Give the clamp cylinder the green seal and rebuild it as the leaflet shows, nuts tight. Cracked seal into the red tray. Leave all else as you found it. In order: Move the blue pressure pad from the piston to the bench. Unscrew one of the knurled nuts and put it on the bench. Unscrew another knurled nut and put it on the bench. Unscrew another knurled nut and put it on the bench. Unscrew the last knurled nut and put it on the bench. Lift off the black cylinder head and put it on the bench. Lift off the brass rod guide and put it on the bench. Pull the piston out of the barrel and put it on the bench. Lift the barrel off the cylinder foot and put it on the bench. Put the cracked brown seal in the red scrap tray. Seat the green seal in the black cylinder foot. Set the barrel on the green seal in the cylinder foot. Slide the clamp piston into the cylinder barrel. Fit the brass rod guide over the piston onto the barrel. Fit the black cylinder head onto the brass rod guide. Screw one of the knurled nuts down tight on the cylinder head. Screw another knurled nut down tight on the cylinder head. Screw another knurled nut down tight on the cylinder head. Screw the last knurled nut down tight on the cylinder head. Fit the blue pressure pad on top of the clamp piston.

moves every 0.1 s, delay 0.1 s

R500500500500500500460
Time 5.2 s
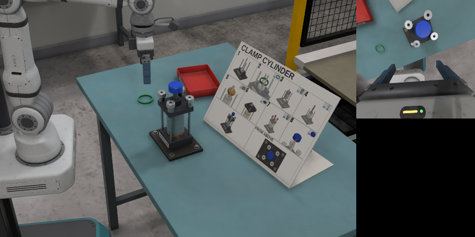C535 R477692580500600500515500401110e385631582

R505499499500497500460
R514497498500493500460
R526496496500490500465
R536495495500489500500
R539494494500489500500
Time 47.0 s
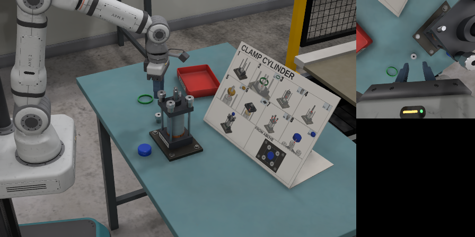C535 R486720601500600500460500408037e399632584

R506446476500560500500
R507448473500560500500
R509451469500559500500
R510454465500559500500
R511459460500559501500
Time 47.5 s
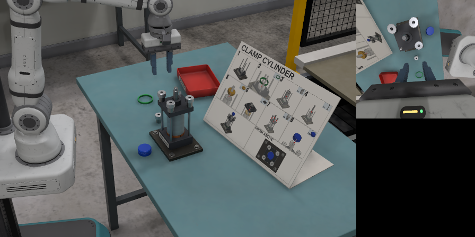C535 R490694588501600500401501488037e398631582

R512467457500560501500
R513488457499560500500
R511510462499559500500
R507533473499559500500
R505548483500556500500
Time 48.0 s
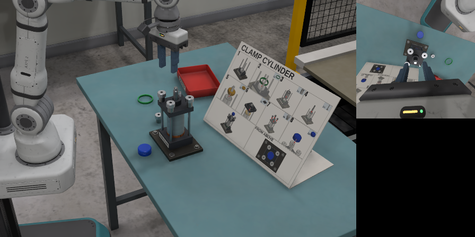C535 R496686568500600500440500580037e404632579

R502552493499542500500
R501548497499526500500
R500538500500511500500
R500527500500504500476
R500514500
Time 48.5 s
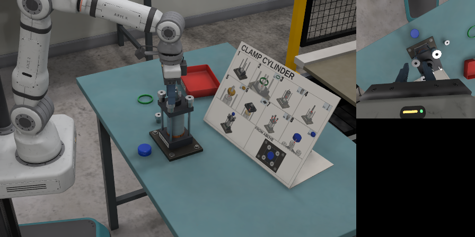C535 R497709565499600500489500599037e407633579

hold
hold
hold
hold
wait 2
R500500500500475499500
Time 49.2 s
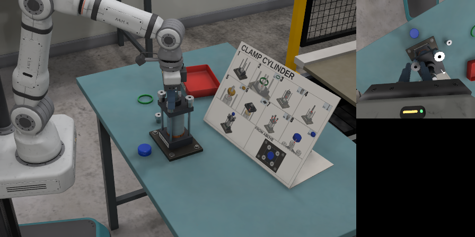C535 R497712565499600500489500599026e408633579

R500499500500450499500
R499499499500437500500
R499499499500436501500
R499499499500436500500
R500499499500436500500
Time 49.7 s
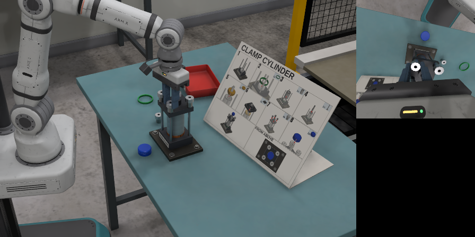C535 R497712565500600500417500556025e407633579

R500499499500436500500
R500499499500437500500
R500499499500437500500
R501499499500436500500
R501499499500436500500
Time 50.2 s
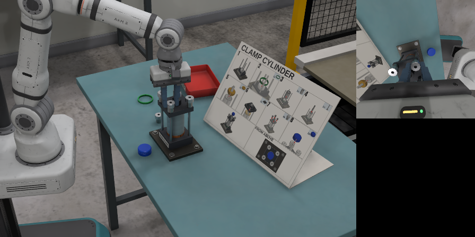C535 R496712565500600500419500441025e407633579

R501499499500437500500
R501499499500437500500
R501499499500436500500
R501499499500436500500
R501499500500437500500
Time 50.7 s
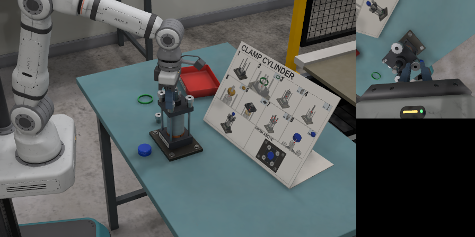C535 R496712565500600500517500401025e407633579

R501499500500437499500
R501499500500436500500
R501499500500436500500
R501499500500436500500
R501499501501437500500
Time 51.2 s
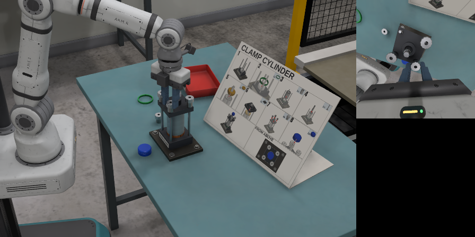C535 R496711565500600500596500471025e407633579

R501499501501437500500
R500499501501436500500
R500499501500436500500
R500499501500437500500
R500499501501441500500
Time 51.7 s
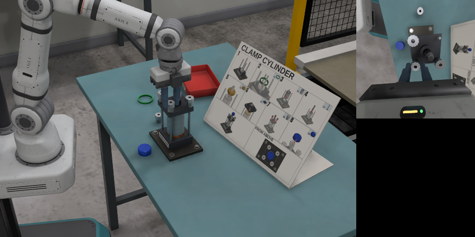C535 R497711565500600499569500572025e407633579

R500499500501461500500
R499499500500483500500
hold
hold
R499499500500501500510
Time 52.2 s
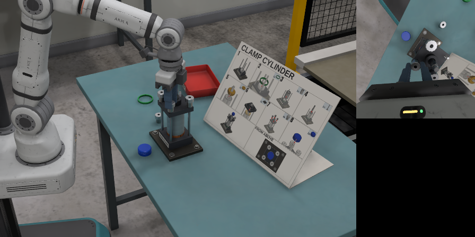C535 R497711565500600500540500592025e407633579

hold
hold
hold
R500500500500504500500
R501500500500524500500
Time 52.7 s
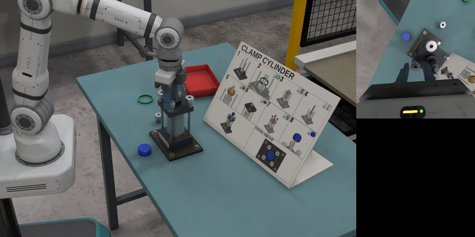C535 R497711565500600500545500590035e407633579

R500500500500547500500
R500500500500560500500
R500500500500563500500
R500500500500564500500
R500500500500564500500
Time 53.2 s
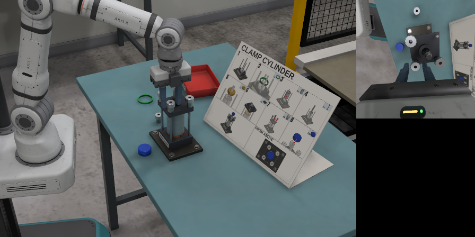C535 R497711565500600500598500517035e407633579

R500500500500563500500
R500500500500563500500
R500500500500564500500
R500500500500564500500
R500499500500563500500
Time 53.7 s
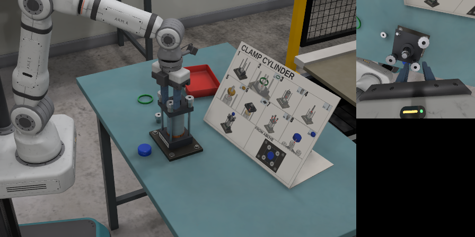C535 R497711565500600500559500420035e407633579

R500499500500563500500
R500500500500564500500
R500500500500564500500
R500500500500563500500
R500500500500563500500
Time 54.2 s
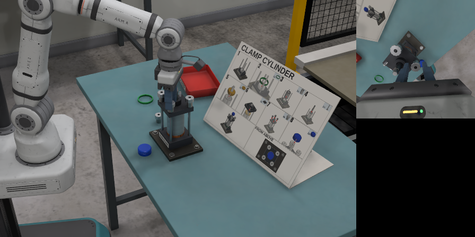C535 R497711565500600500455500411035e407633579

R500500500500563500500
R500500500500564500500
R500500500500564500500
R500500500500564500500
R500500500500563500500
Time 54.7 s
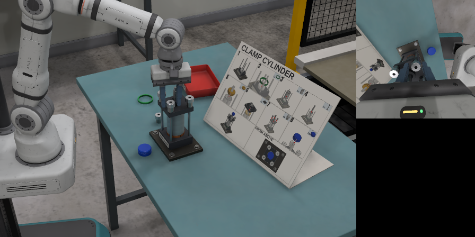C535 R497711565500600500401500512035e407633579

R499499500500563500500
R499499500500563500500
R500500500499564500500
R500500500499564500500
R500500500500559500478
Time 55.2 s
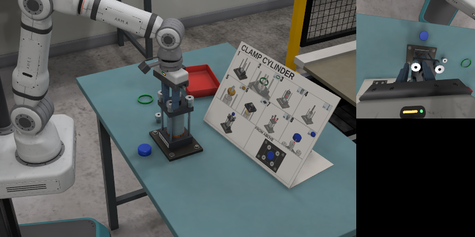C535 R497711565500600500466500594035e407633579

R500499500500538499500
R500500500500516500500
hold
hold
hold
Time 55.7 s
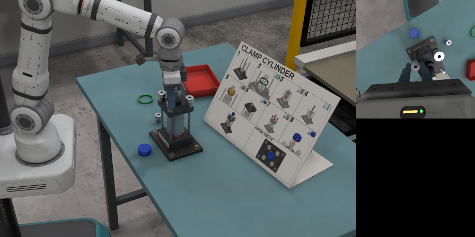C535 R497711565500600500489500599026e407633579

R500500500500496500490
R500500500500475500500
R500500500500453500500
R500500500500440500500
R500500499500437500500
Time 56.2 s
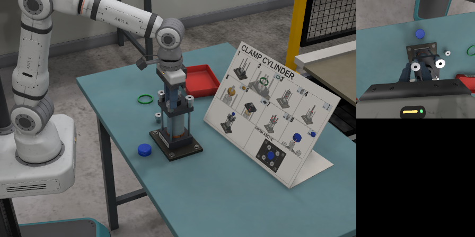C535 R497711565500600500440500580025e407633579

R500500499500436500500
R500500499500436500500
R500500499500436500500
R500500499500437500500
R500500499500437500500
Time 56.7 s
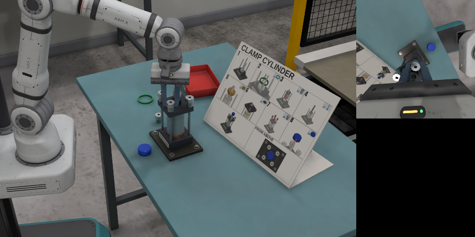C535 R497711565500600500404500471025e407633579

R500500499500437500500
R501500499500436500500
R501500499500436500500
R501500499500436500500
R501500499500437500500
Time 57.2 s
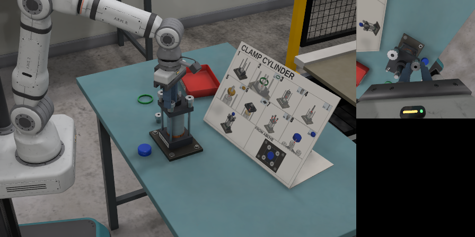C535 R496711565500600500473500404025e407633579

R501500500500437500500
R501500500500437500500
R501500500500436500500
R501500500500436500500
R501500500500436500500
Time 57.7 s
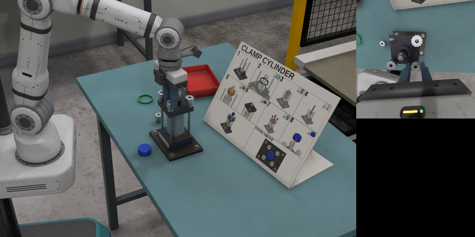C535 R496711565500600500581500441025e407633579

R501500500500437500500
R501500500500437500500
R500500500500436500500
R500500500500436500500
R500500500500437500500
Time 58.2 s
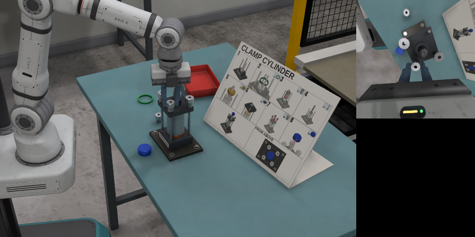C535 R497711565500600500593500536025e407633579

R500500500500437500500
R500500500500440500500
R500500500500461500500
R500500500500484500500
hold
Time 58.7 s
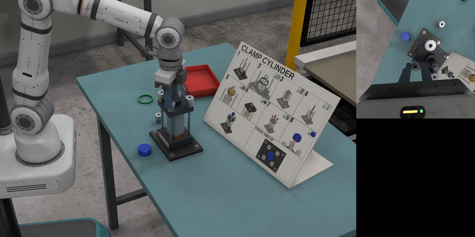C535 R497711565500600500541500591025e407633579

hold
R500500500500500500510
hold
hold
hold
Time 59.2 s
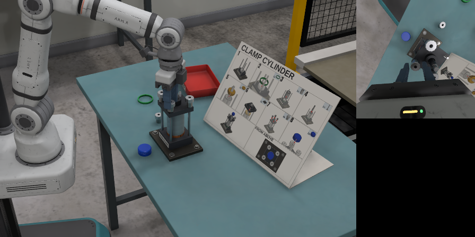C535 R497711565500600500540500592035e407633579

R500500500500504500500
R500500500500524500500
R500500500500547500500
R500500500500561500500
R500499500500564500500
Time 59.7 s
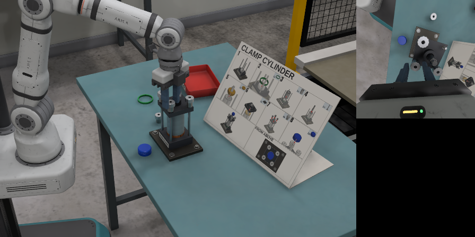C535 R497711565500600500581500558035e407633579

R500499500500563500500
R500500500500563500500
R500500500500563500500
R499500500500564500500
R499499500500564500500
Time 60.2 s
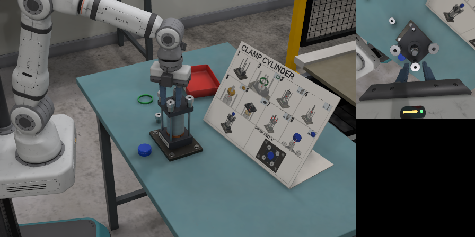C535 R497711565500600500588500453035e407633579

R500500500500564500500
R500500500500563501500
R500500500500563501500
R500500500500563500500
R500500500500564500500
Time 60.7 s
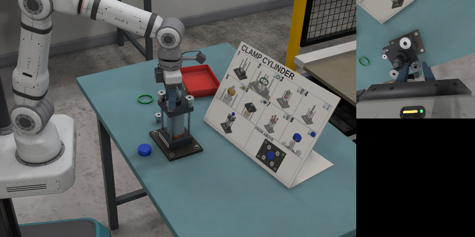C535 R497711565500600500487500401035e407633579

R500500500500564500500
R500500500500563500500
R500500500500563500500
R500499500500563500500
R500499500500564500500
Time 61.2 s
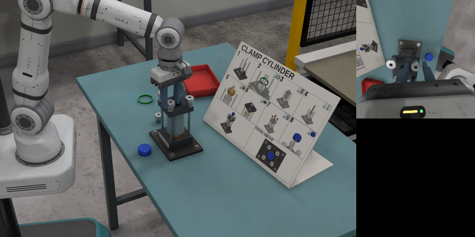C535 R497711565500600500409500457035e407633579

R500500500500564500500
R500500500500564500500
R500500500499563500500
R500500500499563500500
R500500500500563500500
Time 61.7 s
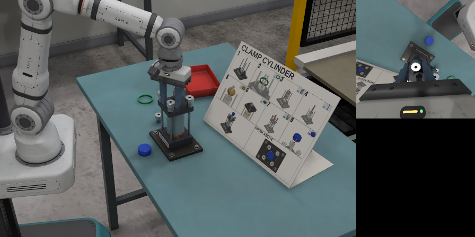C535 R497711565500600500422500562035e407633579

R500500499500564499500
R500500500500560500478
R499499500500539500500
R500500500500516500500
hold
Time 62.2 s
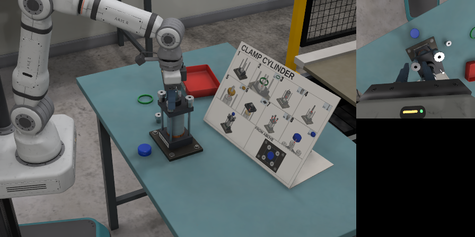C535 R497711565500600500489500599027e407633579

R500500500
hold
R500500500500496500490
R500500500500475500500
R500500500500452500500
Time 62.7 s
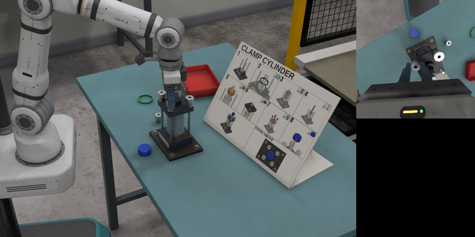C535 R497711565500600500477500597025e407633579

R500500500500439500500
R500500500500437500500
R500500500500437500500
R500500499500437500500
R500500499500436500500
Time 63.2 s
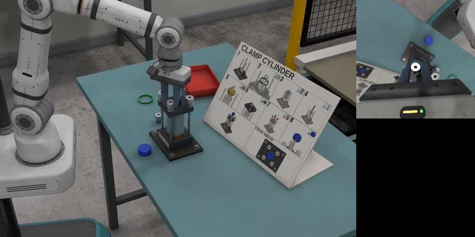C535 R497711565500600500401500515025e407633579

R500500499500436500500
R500500499500436500500
R500500499500437500500
R500500500500437500500
R501500500500437500500
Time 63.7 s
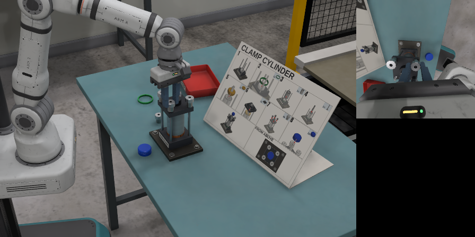C535 R497711565500600500443500418025e407633579

R501500500500436500500
R501500500500436500500
R501500500500436500500
R501500500500437500500
R501500500500437500500
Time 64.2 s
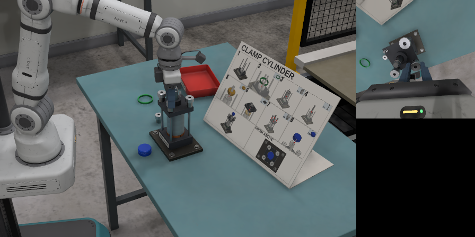C535 R497711565500600500548500412025e407633579

R500500500500437500500
R500500500500436500500
R500500500500436500500
R500500500500436501500
R500500500500437501500
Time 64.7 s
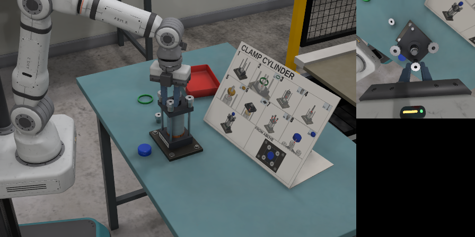C535 R497711565500600500600500493025e407633579

R500500500500437500500
R500500500500436500500
R500500500500436500500
R500500500500440500500
R500500500500461500500
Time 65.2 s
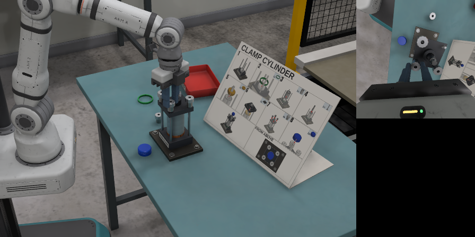C535 R497711565500600500553500585025e407633579

hold
hold
R500500500500500500500
hold
R500500500500500500510
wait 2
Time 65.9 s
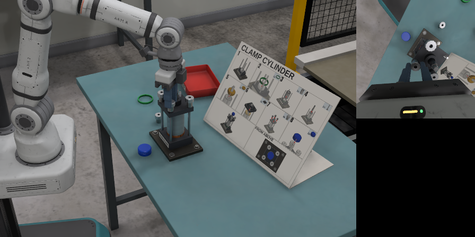C535 R497711565500600500540500592033e407633579

hold
R500500500500513500500
R500500500500537500500
R500499500500555500500
R500499500500562500500
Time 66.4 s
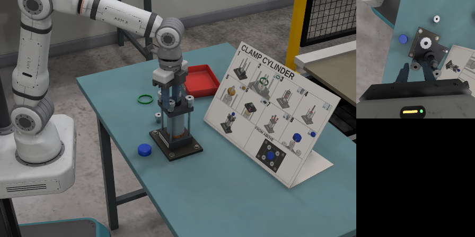C535 R497711565500600500575500567035e407633579

R500500500500563500500
R500500500500564500500
R500500500500564500500
R500499500500564500500
R500500500500563500500
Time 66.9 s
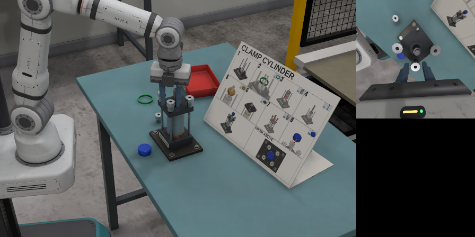C535 R497711565500600500593500463035e407633579

R500500500500563500500
R500500500500563500500
R500500500500564500500
R500500500500564500500
R500500500500564500500
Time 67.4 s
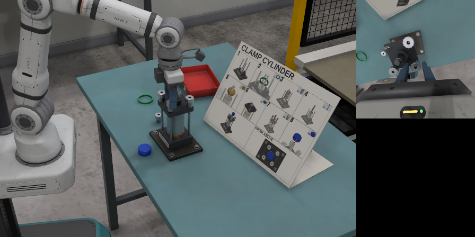C535 R497711565500600500508500400035e407633579

R500500500500563500500
R500499500501563500500
R500499500501563500500
R499500499500564500500
R500500500500564500500
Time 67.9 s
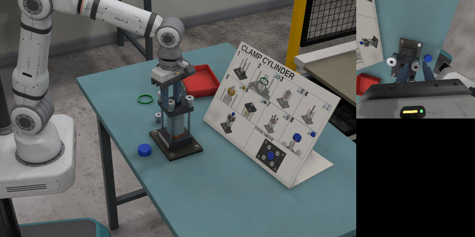C535 R497711565500600500415500448035e407633579

R500500500500563500500
R500500500500563500500
R500500500500563500500
R500500500500564500500
R500500500500564500500
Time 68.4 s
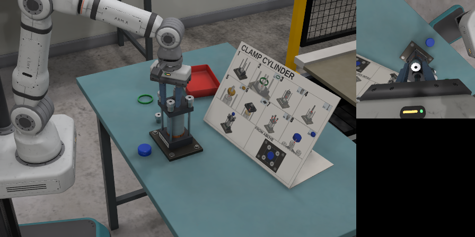C535 R497711565500600500415500553035e407633579

R500500500500563500500
R500500500500563500500
R500499500499550500478
R500499500499527500500
R500500500500508500500
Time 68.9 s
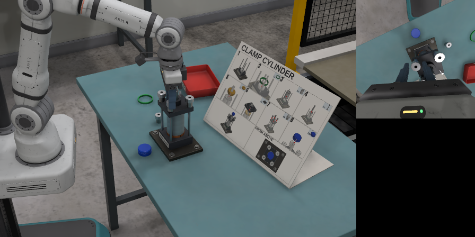C535 R497711565500600500488500599030e407633579

hold
hold
hold
R499500500500487500490
R499500500500463500500
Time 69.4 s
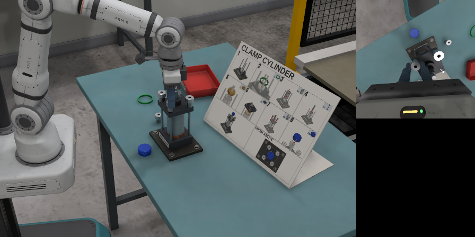C535 R497711565500600500484500599025e407633579

R500500500500444500500
R500500499500437500500
R500500499500437500500
R500500499500437500500
R500500499500436500500
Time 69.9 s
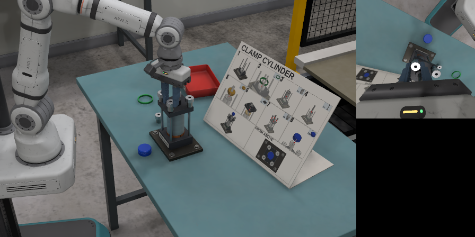C535 R497711565500600500407500536025e407633579

R500500499500436500500
R500500499500437500500
R500500499500437500500
R501500499500436500500
R501500499500436500500
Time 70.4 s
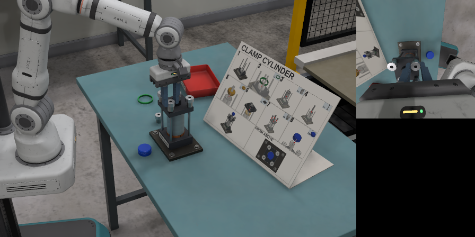C535 R496710565500600500434500425025e407633579

R501500499500437500500
R501500499500437500500
R501500499500436500500
R501500500500436500500
R501500500500437500500
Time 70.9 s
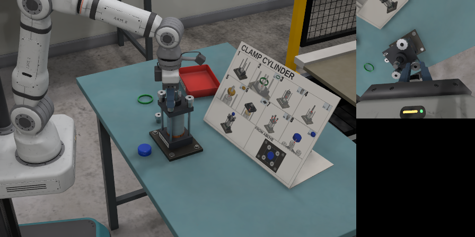C535 R496710565500600500527500404025e407633579

R501500500500437500500
R501500500500436500500
R501500500500436500500
R501500500500436500500
R501500500500437500500
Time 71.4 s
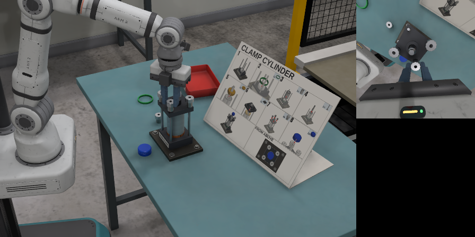C535 R497710565500600500600500493025e407633579

R500500501500437500500
R500500501500436500500
R500500500500436500500
R500500500500437500500
R500500500500450500500
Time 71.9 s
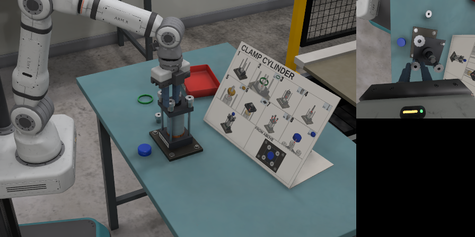C535 R497710565500600500561500579025e407633579

R500500500500473500500
hold
hold
hold
R500500500500500500510
hold
